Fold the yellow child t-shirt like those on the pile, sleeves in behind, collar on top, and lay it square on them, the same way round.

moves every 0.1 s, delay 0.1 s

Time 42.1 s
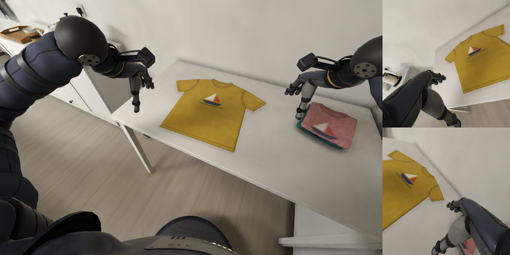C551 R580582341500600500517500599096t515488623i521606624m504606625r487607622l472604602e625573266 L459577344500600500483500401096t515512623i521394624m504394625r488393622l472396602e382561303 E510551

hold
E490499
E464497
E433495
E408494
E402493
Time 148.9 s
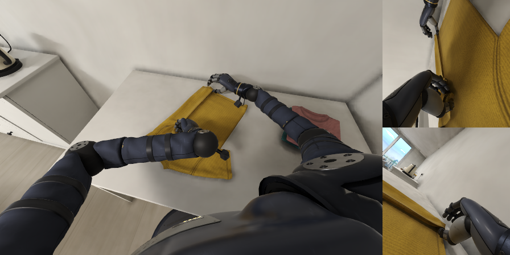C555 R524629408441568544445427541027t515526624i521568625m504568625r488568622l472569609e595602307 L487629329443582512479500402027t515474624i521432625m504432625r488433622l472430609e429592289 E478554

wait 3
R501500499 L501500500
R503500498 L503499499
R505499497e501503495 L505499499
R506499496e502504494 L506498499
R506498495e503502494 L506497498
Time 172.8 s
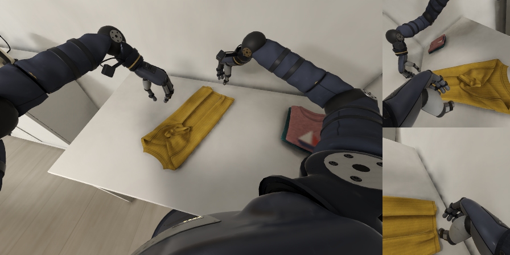C555 R533607393500600500465500594026t515526624i521568625m504567625r487568621l472570609e602573318 L467599354500600500400500508026t515474624i521433625m504432625r488432622l472430609e405550290 E478554

R494499501500499500500 L495500499 B500500491
R492499501 L493499498500498500500 B500500489
R490500501500498500500 L492499498 B500500488
R488500502500498500500 L490500497500498500500 B500500487
R486500502500498500500 L489500496500498500500 B500500485
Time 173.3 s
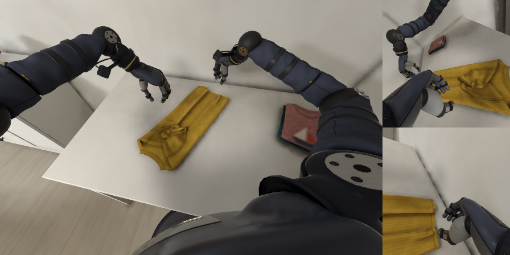C555 R529607394500600500463500593026t515526624i521568625m504567625r487568621l472570609e599574320 L464599353501600500400501505026t515474624i521433625m504432625r488432622l472430609e403550289 E478554

R484500502500497500500 L488500496500497500500 B500500483
R482500502500497500500 L487500496499497500500 B500500482
R480500502500497500500 L485500495499497500500e489496493 B500500482
R478500502500496500500 L484500494500497500500 B500500481
R477499502500496500500 L483500494501496500500 B500500480
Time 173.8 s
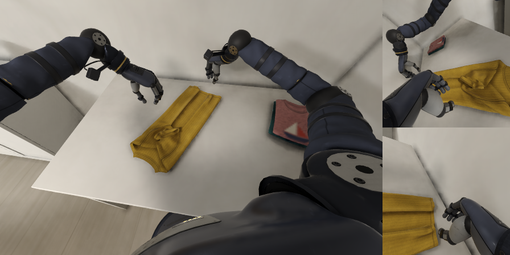C555 R520607395500600500458500591026t515526624i521568625m504567625r487568621l472570609e592576325 L457599351501600500400501500026t515474624i521433625m504432625r488432622l472430609e396550285 E478554

R477499502501496500500 L483500493500496500500 B500500479
R476500501501496500500 L482500493500496500500 B500500478
R475501501500496500500 L482500492500496500500 B500500477
R473500500500496500500 L481500491500496500500 B500500477
R472499500500496500500 L480499491500495500500e485497486 B500500476
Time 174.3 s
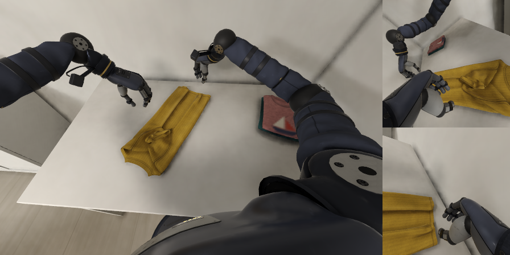C555 R507607396500600500451500587026t515526624i521568625m504567625r487568621l472570609e582578330 L447599347500600500400500493026t515474624i521433625m504432625r488432622l472430609e388550278 E478554

R472500499500495500500 L480499490499495500500e486496486 B500500476
R472500499500495500500 L480500490499495500500e486496484 B500500476
R471500499500495500500 L480501489500495500500e485500483 B500500476
R471500498500495500500 L480499489500495500500e485499481 B500500476
R470499497500495501500 L480499488500496500500 B500500477
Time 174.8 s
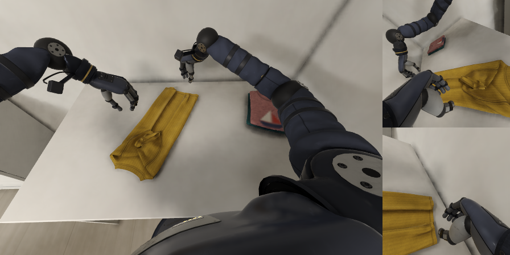C555 R491607396500600500443501582026t515526624i521568625m504567625r487568621l472570609e570579334 L436599341500600500401500483026t515474624i521433625m504432625r488432622l472430609e379549269 E478554

R471500496500496501500 L480500488500496500500 B500500477
R472499497501496500500 L481500488500495500500 B500500477
R473500496501495500500 L482500488500495500500 B500500478
R473500495500495500500e480496504 L482500488500496500500 B500500479
R473500495500496500500 L483500488500496500500 B500500480
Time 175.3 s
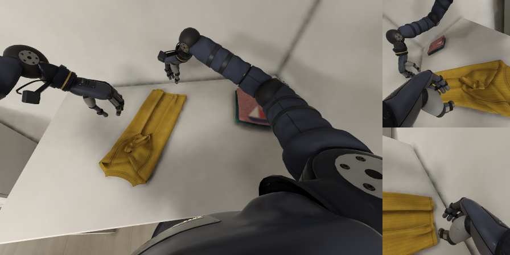C555 R475607394500600500436500577026t515526624i521568625m504567625r487568621l472570609e558579337 L425599335500600501403501474026t515474624i521433625m504432625r488432622l472430609e372549259 E478554

R474499495500496500500 L483500488499496500500 B500500481
R476500495500496500500 L484500488499496500500 B500500482
R477500495500496501500 L486500489500496500500 B500500482
R479500494500496501500 L487499489500496500500e493498483 B500500484
R480500494500497500500 L488499489500496500500e494496484 B500500485
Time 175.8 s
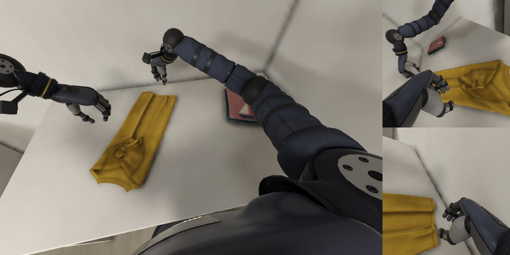C555 R461607391500600500430500571026t515526624i521568625m504567625r487568621l472570609e547578338 L416599328501600500406501467026t515474624i521433625m504432625r488432622l472430609e367549249 E478554

R481500495501497500500 L488500490500497500500 B500500487
R482499495501497500500 L489501491500497500500 B500500488
R484499496500497500500 L491500491500497500500 B500500490
R486500496 L492500492 B500500491
R488500496500498500500 L493499493500498500500 B500500493
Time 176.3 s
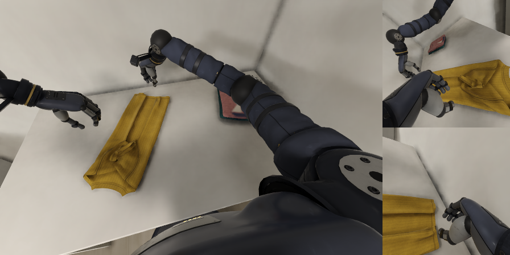C555 R450607389500600500425500567026t515526624i521568625m504567625r487568621l472570609e539577338 L410600323501600500408501461026t515474624i521433625m504432625r488432622l472430609e364549241 E478554

R490500496500498500500 L494500494 B500500495
R492500497 L495500496500499500500 B500500497
R494500497500499500500 L496500496500499500500
R496500498 L497500497
R497500499500499500500 L498500498500499500500
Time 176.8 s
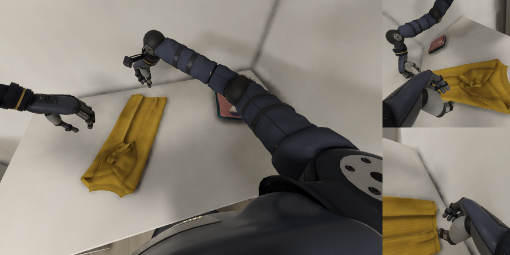C555 R445607387500600500424500565026t515526624i521568625m504567625r487568621l472570609e534576337 L407599320500600500409501458026t515474624i521433625m504432625r488432622l472430609e363549237 E478554

R498500499
R498500499 L499500499
hold
hold
hold
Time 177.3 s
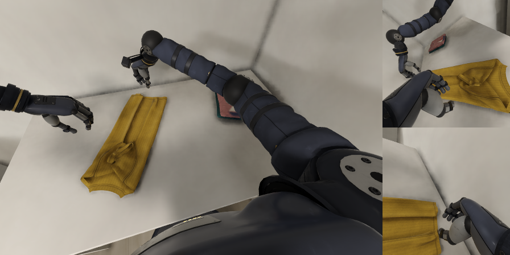C555 R444607386500600500423500564026t515526624i521568625m504567625r487568621l472570609e533576337 L406599319500600500410501457026t515474624i521433625m504432625r488432622l472430609e363550236 E478554

E509500
E532500
E563500
E587500
E592500
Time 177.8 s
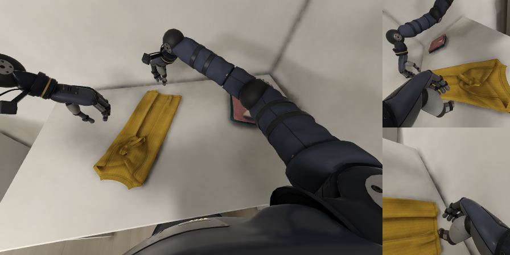C555 R470607393500600500435500576026t515526624i521568625m504567625r487568621l472570609e550576330 L421600333501600500404501473026t515474624i521433625m504432625r488432622l472430609e365550258 E488554

E575500
hold
hold
hold
hold
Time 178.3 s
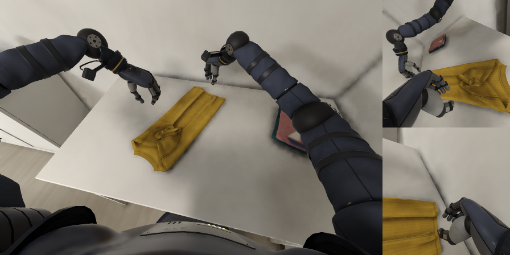C555 R520607394500600500461500592026t515526624i521568625m504567625r487568621l472570609e577576309 L456600352501600500400501504026t515474624i521433625m504432625r488432622l472430609e379550297 E506554

hold
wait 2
R502501499500502500500t500499500i500501500m500501500r500501500l500501500 L506500507500498500500t500501500i500499500m500499500r500499500l500499500
R504502498500503500500 L513501514500495500500
R506503498500504500500 L518502518500493500500
R507504497500505500500 L519503519500493500500
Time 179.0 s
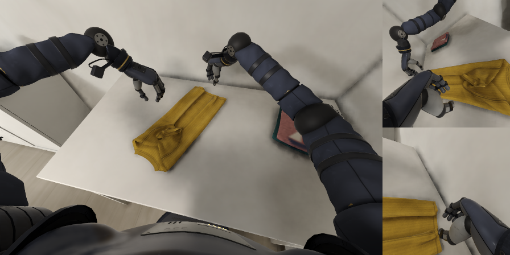C555 R522607393500600500464500593028t515525624i521568625m504568625r487568621l472570609e578577309 L460600356501600500400501499028t515475624i521432625m504431625r488431622l472429609e381550300 E506554

R507504497500505500500 L520504521500492500500
R507504497500505500500 L521504522500491500500
R507504497500506500500 L521504523501491500500e520495516
R507505497500507500500 L522505524501491500500
R507505496500507500500 L523505525501490500500
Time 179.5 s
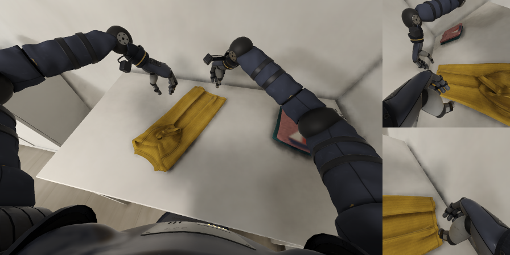C555 R526609392500600500475500597028t515525624i521568625m504568625r487568621l472570609e581578307 L471602368501600500401501483028t515475624i521432625m504431625r488431622l472429609e391548309 E506554

R508505497500507500500 L523507525500489500500
R507506497500507500500 L522508524500489500500
R506507497500507500500 L522508524501489500500
R505507497500507500500 L521508524501489500500
R505506498500508500500 L520509523501488500500
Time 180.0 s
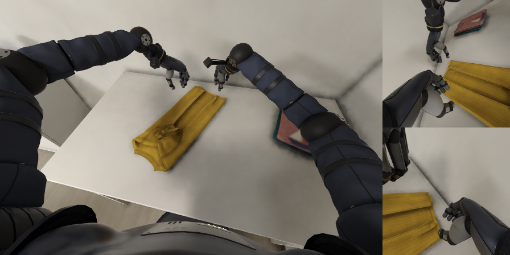C555 R529613390500600500488500599028t515525624i521568625m504568625r487568621l472570609e583581305 L484606382500600500407500463028t515475624i521432625m504431625r488431622l472429609e405549318 E506554

R504506498500508499500 L519510522500488500500e526497510
R503507498500507499500 L517510521500489501500e526499509
R502507499500507500500 L516509521501489501500e525503508
R502507499500507500500 L515510519501489500500e524503507
R501508499500505500500 L513510517501491500500
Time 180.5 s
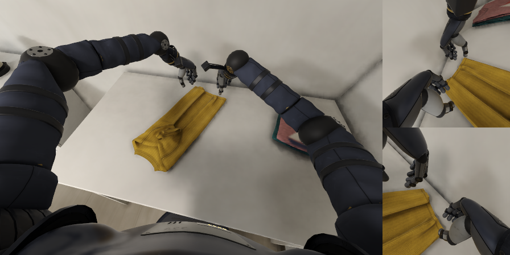C555 R531617389500600500502500600028t515525624i521568625m504568625r487568621l472570609e583584304 L493611393500600499416499445028t515475624i521432625m504431625r488431622l472429609e420550323 E506554

R500507500500503500500 L512510516501494500500
R500506500 L511511515501496500500
R500506500 L510512514500496500500
R500507500 L509512512500497500500
R500507500 L508512511501498500500
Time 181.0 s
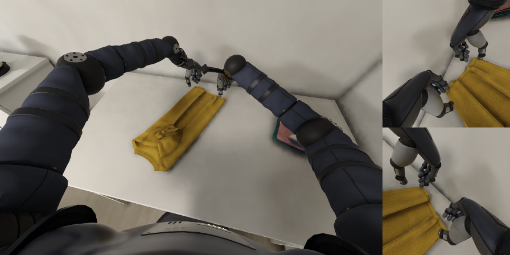C555 R532621389500600500507500600028t515525624i521568625m504568625r487568621l472570609e582585304 L500618403500600499424499435028t515475624i521432625m504431625r488431622l472429609e433555326 E506554

R499506499 L506511510501498500500
R499505499 L505510508500498500500
R500504500 L505509507500498500500
R500504500 L504508506501498500500
L502504503
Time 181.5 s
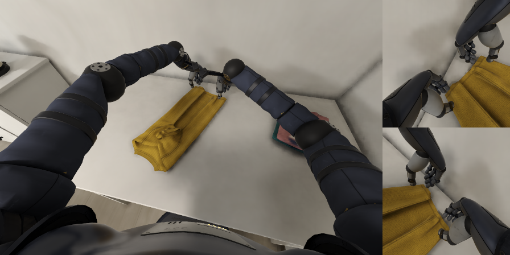C555 R531624389500600500507500600028t515525624i521568625m504568625r487568621l472570609e582587303 L503624407500600499426500433028t515475624i521432625m504431625r488431622l472429609e443561326 E506554

L500501501
R500499500 L500500500500500500500
hold
hold
hold
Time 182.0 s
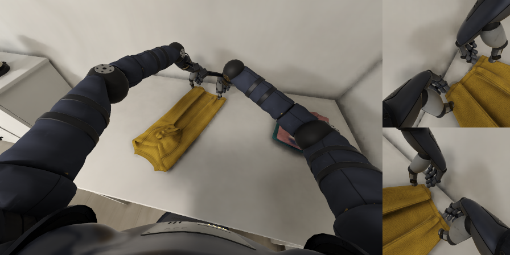C555 R531624389500600500507500600028t515525624i521568625m504568625r487568621l472570609e582587303 L503624408500600500427500432028t515475624i521432625m504431625r488431622l472429609e445562326 E506554

hold
R500500500
hold
R501501500500501500500 L499500499
R500503500 L499503499
R500511500 L500511500
R500519500 L501518500
R500514500 L500514500
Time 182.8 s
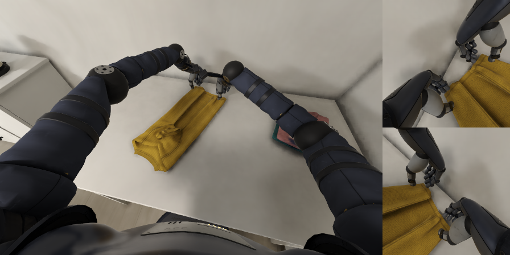C555 R532627389500600500508500600028t515525624i521569625m504568625r487568621l472570609e582588303 L503627408500600500427500432028t515475624i521432625m504431625r488431622l472429609e445563326 E506554

R500504500
hold
hold
hold
hold
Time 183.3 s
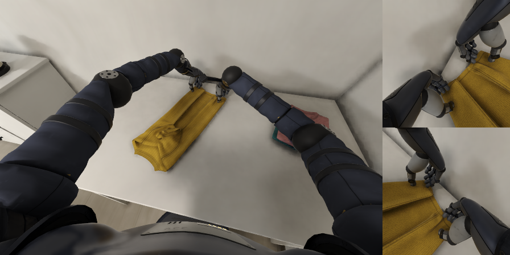C555 R532630389500600500508500600028t515525624i521568625m504568625r487568621l472570609e581590302 L503630408500600500427500432028t515475624i521432625m504431625r488431622l472429609e446565326 E506554

hold
R500501500 L500501500
R500503500e500498501 L500503500
R500505500 L501504500
R500504500 L501504500
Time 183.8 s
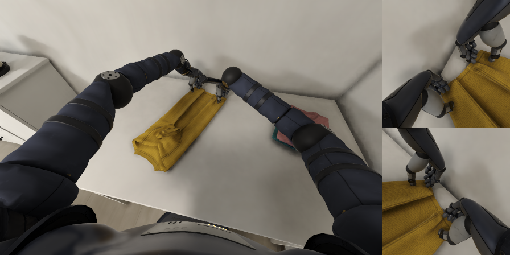C555 R532631389500600500508500600028t515525624i521568625m504568625r487568621l472570609e581590302 L503631408500600500427500432028t515475624i521432625m504431625r488431622l472429609e446566326 E506554

R500503499 L500503499
R499502499 L500503499
R500503500 L500503500
R500503500 L500503500
R500504500 L500504500
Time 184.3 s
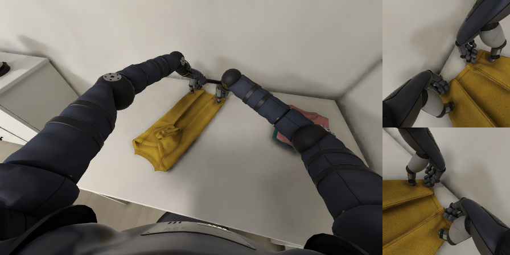C555 R532633389500600500508500600028t515525624i521568625m504568625r487568621l472570609e581590302 L503633408500600500427500432028t515475624i521432625m504431625r488431622l472429609e447567325 E506554

R500505500 L500504500
R500500500 L500500500
Rm500501501
Li500499501
hold
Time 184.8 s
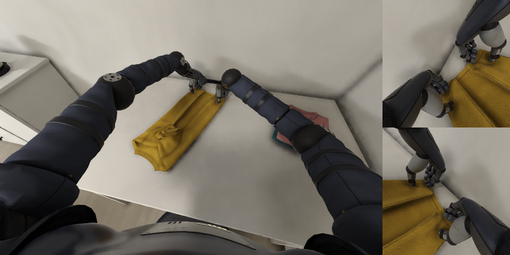C555 R532633389500600500508500600028t515525624i521568625m504568625r487568621l472570609e581590302 L503633408500600500427500432028t515475624i521432625m504431625r488431622l472429609e447567325 E506554

hold
Rm501501500
hold
R500502500 L500502500i501500500
R500503500
R500504500 L501503500
R500505500i500499501m499501501 Li500499500
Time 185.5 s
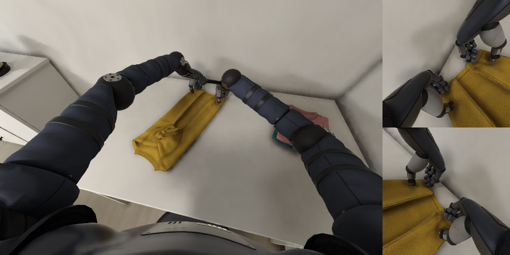C555 R532633390500600501508499600028t515525624i521569625m505568625r487568621l472570609e581590302 L503633408500600500427500432028t515475624i522432626m504431625r488431622l472429609e447567326 E506554

R500505500499500500500
L500504500
hold
Li500499500
Ri500500499
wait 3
Rt501503500i500497500m500497500r500497500l500496500 Lt500497500i500502500m500503500r500503500l500504500
R500505499t500505500i500496500m500495500r500495500l500495500 L500504500t500495500i500504500m500505500r500505500l500505500
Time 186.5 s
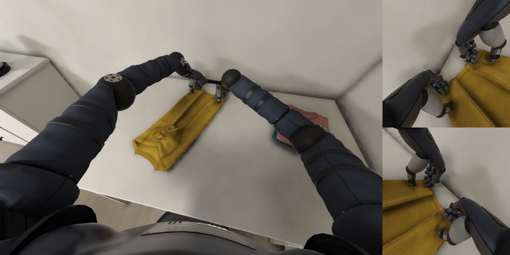C555 R532633390500600501508499600028t515525624i521568625m504568625r487568621l472570609e581590302 L503633408500600500427500432028t515475624i521432625m504431625r488431622l472429609e448568326 E506554

R500505498i500496500m500495500l500495500 L499504499i500504500m500505500r500505500l500505500
R500505497t500505500i500495500m500495500r500495500l500494500 L498504498t500495500i500505500m500505500r500505500l500505500
R500506497t500504500i500495500m500495500r500495500l500494500 L497504498t500495500i500505500m500505500r500505500l500505500
R501506497t500504500i500495500m500495500r500495500l500494500 L497504498t500496500i500505500m500505500r500505500l500505500
R501505496t500505500i500495500m500495500r500495500l500494500 L497505498t501495500i500506500m500505500r500505500l500505500
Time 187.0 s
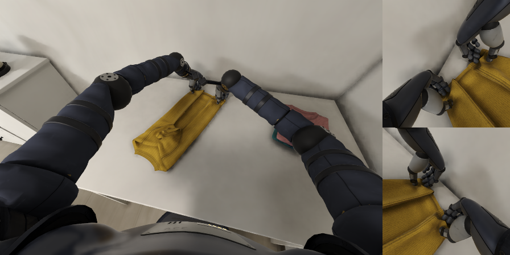C555 R531633389500600501508499600015t515531624i521562625m504560625r487560621l472561610e582591302 L502633407500600500427500432015t514469625i521437626m504439625r488440622l472438609e445567326 E506554

Rt500505500i500495500m500495500r500495500l501494500 L497505498t501495500i500506500m500505500r500505500l501505500
R500506497t500505500i500494500m500495500r500495500l501494500 L497504498t500494500i500507500m500506500r500505500l501506500
R500506496t500505500i500494500m500495500r501495500l500494500 L496505498t500494499i500508499m500506499r500505500l500505500
R501505496t500506500i500493500m500495500r501495500l500495500 L496505499t500494500i500509499m500506500r500505500l500505500
Rt500506500i500492499m500494500r500495500 L497504499t500494500i499504499m500506500r500506500l500505500
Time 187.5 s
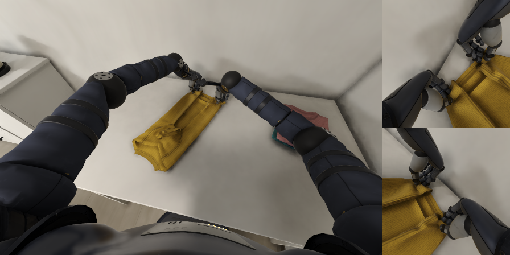C555 R531633387500600501508499600003t515537625i521555626m504554626r488552622l472551610e583591301 L501633406500600501427501432002t515463625i522443627m504447626r487448622l472446609e442567326 E506554

R501506499t500507500i500492498m500494500r500495500 Lt500494500m500506500l500504500
Rt500510498m501497499 Lt500492499
Rt502527489i498485494m501492496 Lt500494499i500505499m500503499
R501506499t504541479i497477489m502487493 L499503501t502482493i499512496m501507496
Rt506546473i497473486m501485492 Lt504467483i498521491m502512493
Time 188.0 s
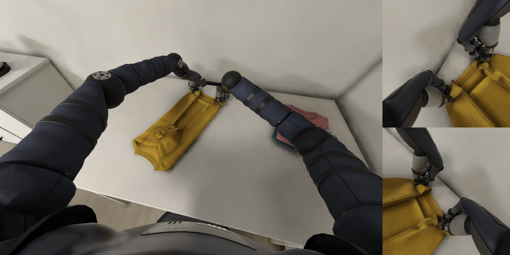C555 R531633387500600501508499600000t515538626i521552626m504553627r488547622l472549610e583591301 L501633406500600500427500432000t515460626i521444627m503450627r487453622l472451609e441566326 E506554

R501505500 Lt506456474i498527487m502515491
Lt505457474i496526487
Li495525488
hold
Rm496486493 Li497526487
hold
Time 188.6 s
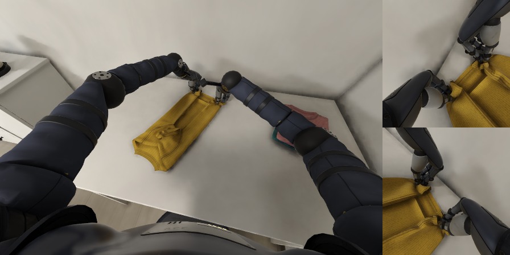C555 R531633386500600500508500600000t516540626i522552626m509552626r488547622l472549610e583591301 L501633406500600500427500432000t516459625i522446626m504452626r487453622l472451609e441566326 E506554

hold
hold
hold
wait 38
R501499500 L499498500500500500500
R500494499500500500500 L498492499
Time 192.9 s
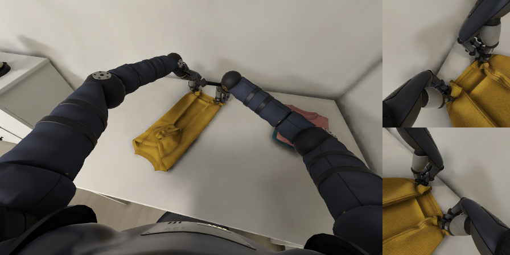C555 R531633386500600500508500600000t516540625i522552626m505551626r488547622l472549610e583591301 L501633406500600500427500432000t515459625i521445627m504452626r487453622l472451609e441566326 E506554

R499489498501500500500 L498487498501500500500
R498485496 L498484496501500499500
R497483495501500500500 L497483495
R496483495501500500500 L496483495501500499500
R496483495501500500500 L496484495
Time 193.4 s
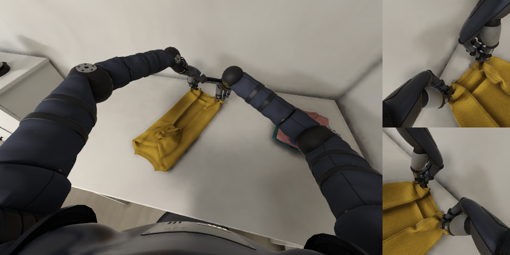C555 R530626384500600501508499600000t516541625i522552626m505550626r488547622l472549610e584590301 L499625404501600501427502432000t515458625i521445627m504452626r487453622l472451609e435561326 E506554

R495482494501500499500 L495483494
R495481492501499499500 L494481492501500499500
R493480491502498500500e501497501 L494480491501500498500e481483497
R492480489e504493501 L493479489501501498500
R491480487502499500500 L491479487501501498500
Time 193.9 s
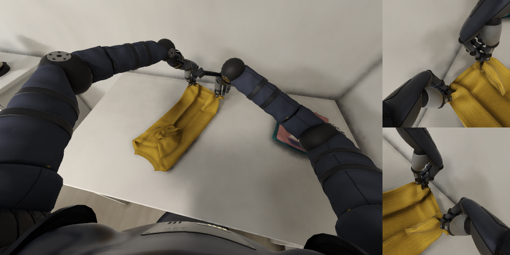C555 R527615380500600504506496600000t516541625i522552626m505550626r488547622l472549610e585588302 L497615400503600504427505432000t515458625i521445627m504452626r487453622l472451609e425554325 E506554

R490478485502498500500 L489479485
R488478484502498500500 L488479484501500499500
R488480483502498500500 L488480483502500498500
R487483481502498500500 L487483482
R486486481502498500500 L487486481501501498500
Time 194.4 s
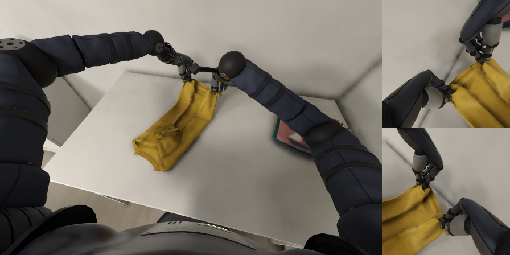C555 R521604371500600509503491600000t516541625i522552626m505550626r488547622l472549610e586585303 L490604391507600507427510433000t515458625i521445627m504452626r487453622l472451609e412545320 E506554

R486488481503497500500 L486487481501501498500e477488487
R486489479503496500500 L485489480502500498500e475491485
R485490477503497500500 L485490478502500498500e474495484
R483491477503497500500 L484491477501501497500e475495483
R483492476502496500500 L483492477501501497500e474497481
